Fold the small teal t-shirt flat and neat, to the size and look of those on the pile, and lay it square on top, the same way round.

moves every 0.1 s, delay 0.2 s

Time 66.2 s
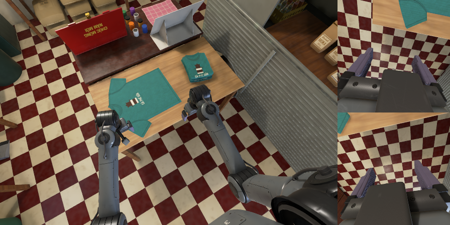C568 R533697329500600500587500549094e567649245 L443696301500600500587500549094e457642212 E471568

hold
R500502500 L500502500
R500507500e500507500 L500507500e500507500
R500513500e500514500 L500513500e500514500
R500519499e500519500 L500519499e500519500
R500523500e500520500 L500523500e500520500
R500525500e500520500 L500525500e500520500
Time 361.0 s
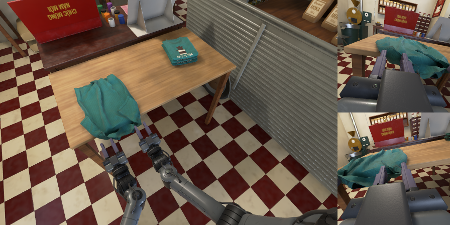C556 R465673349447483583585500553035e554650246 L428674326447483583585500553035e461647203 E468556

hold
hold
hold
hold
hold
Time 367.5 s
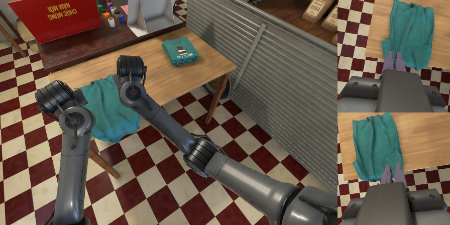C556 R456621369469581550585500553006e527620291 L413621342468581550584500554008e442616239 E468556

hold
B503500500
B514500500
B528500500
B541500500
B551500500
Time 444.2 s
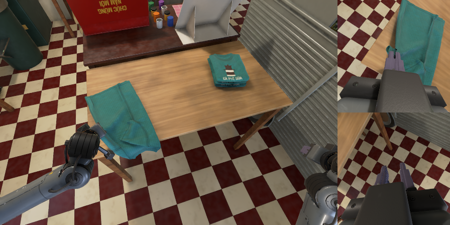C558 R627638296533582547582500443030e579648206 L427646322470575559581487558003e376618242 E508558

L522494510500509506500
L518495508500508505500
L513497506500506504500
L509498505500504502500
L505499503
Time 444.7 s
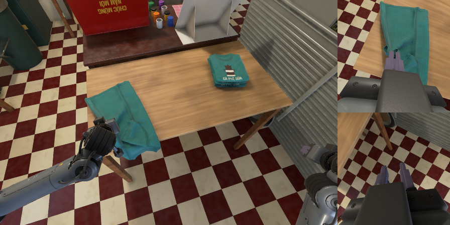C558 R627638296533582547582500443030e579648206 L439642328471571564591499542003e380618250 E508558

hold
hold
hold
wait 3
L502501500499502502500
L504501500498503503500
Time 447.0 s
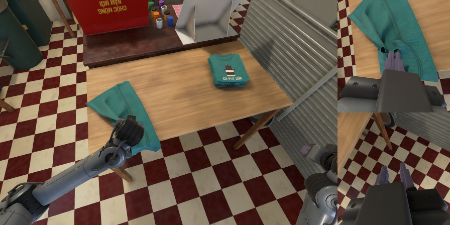C558 R627638296533582547582500443030e579648206 L459654333475579555593536491003e401631254 E508558

L511516505494509505500
L510515505495507505500
L509512505496506504500
L506508504497504503500
L503506502498503502500
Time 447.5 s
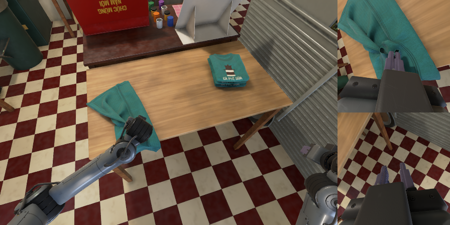C558 R627638296533582547582500443030e579648206 L465662336475582551586543473003e409635254 E508558

hold
L501501500
hold
L500500500
hold
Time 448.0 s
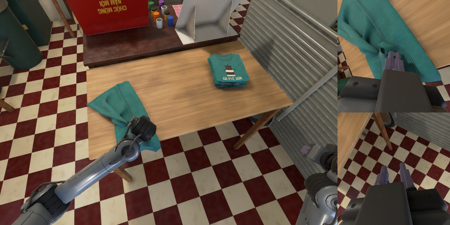C558 R627638296532582547582500443030e579648206 L466664337475583550584544469003e411635254 E508558

hold
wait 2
L502503500500501501500
L503507500499502502500
L504509501499503502500
L505510501499503502500
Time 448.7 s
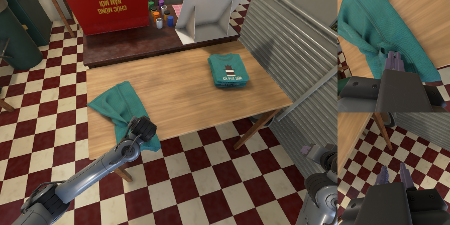C558 R627638296532582547582500443030e579648206 L467665336474583550583545468003e411635254 E508558

L505512500499503503500
L505512500499504503500
L504509501500503503500
L503507500500502502510
L502503500
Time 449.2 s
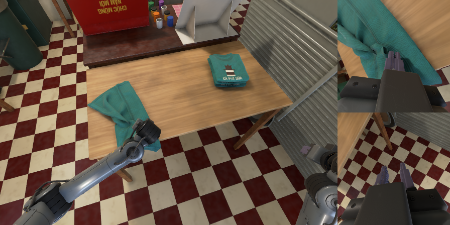C558 R627638296533582547582500443030e579648206 L469671337473582550579548463003e413635255 E508558

L501501499499501500519
L500499499
L500499499500500500508
L500499499
L500498499
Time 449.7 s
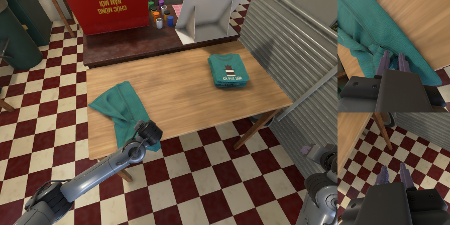C558 R627638296533582547582500443030e579648206 L470672337473582550578549461026e413635255 E508558

L501498499
L501499499
hold
hold
L501497499
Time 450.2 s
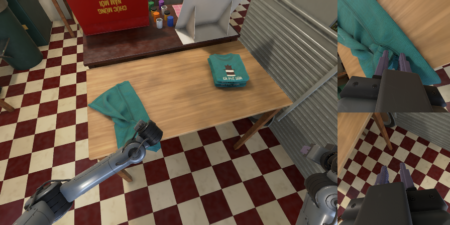C558 R627638296532582547582500443030e578648206 L470672336473582550578549461026e413635256 E508558

L502495497500499500500
L504492496501499499500
L505489496501499498500
L505486496501498498500
L505484495501497497503
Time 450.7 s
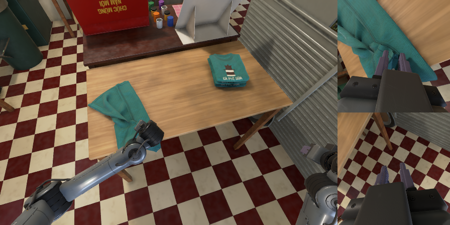C558 R627638296532582547582500443030e578648206 L472668334474582551579549463026e413634256 E508558

L504483495501497497500
L503483495502497497500
L502485496502497496500
L501488498502495496500
L498491500503492495500
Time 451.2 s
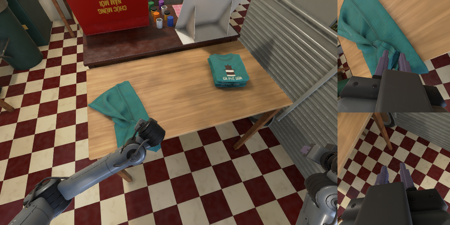C558 R627638296532582547582500443030e578648206 L474659332476582552584544469029e412633258 E508558

L495492502503490494500e495495505
L492492502503490493500
L489493502503490493500
L484494502503489494500
L481494503503489494503
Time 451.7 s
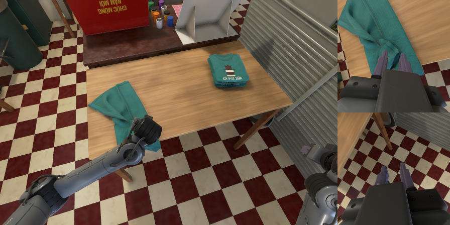C558 R627638296532582547582500443030e578648206 L471654333476582552593535487029e409631259 E508558

L478494505504489494500
L476494505504489494500
L472494506503489493500
L469495507503489493500
L466496508504490494500
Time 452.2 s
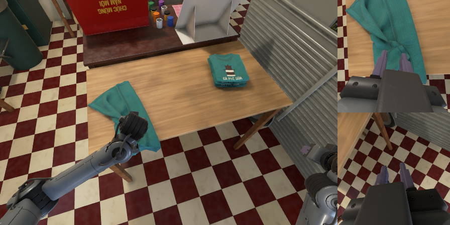C558 R627638296532582547582500443030e578648206 L458651335475582552597523509032e403631256 E508558

L463496509504490494500
L460497510503489494500
L458497511503489494503
L456497512504489494500
L454498513504489494500
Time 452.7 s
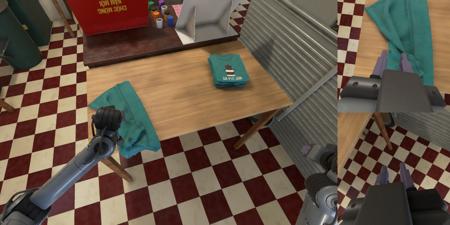C558 R627638296532582547582500443030e578648206 L436649340475581553595510530032e399634247 E508558

L456498513503490495500
L460499512502492495500
L466499510502493496500
L471500508502494497500
L478499507502496498500
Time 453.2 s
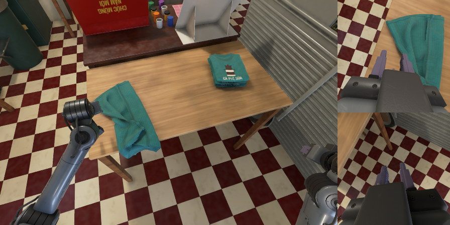C558 R627638296532582547582500443030e578648206 L413648347474581552588498547035e407640242 E508558

L485500506501497499500
L493500503
hold
L500500500
hold
